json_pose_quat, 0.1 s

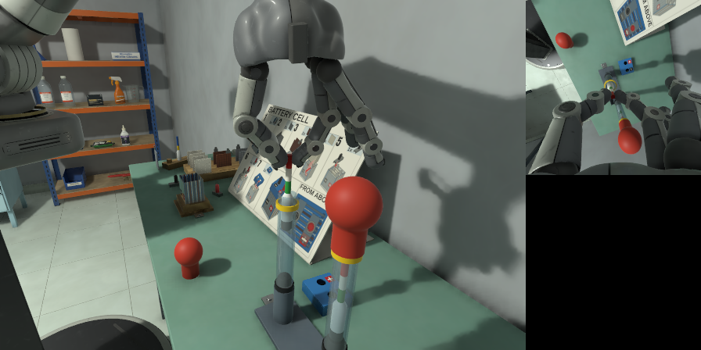R 153 -613 289, 19 4 -98, 62 -78 9, 3, tips 0 -15 176, 30 95 176, 0 11 178, -30 99 175. Base. Camera -170 -787 400, 77 52 -37, 56 -83 1
{"arm": {"position": [0.153, -0.613, 0.289], "rotation": [0.011, 0.939, 0.329, 0.099], "gripper": 0.003, "thumb": [0.000, -0.015, 0.176], "index": [0.030, 0.095, 0.176], "middle": [0.000, 0.011, 0.178], "ring": [-0.030, 0.099, 0.175]}, "base": [0.000, 0.000, 0.000]}

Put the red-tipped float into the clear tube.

{"arm": {"position": [0.154, -0.613, 0.267], "rotation": [0.012, 0.939, 0.329, 0.099], "gripper": 0.000, "thumb": [0.000, -0.008, 0.173], "middle": [0.000, 0.000, 0.174]}}
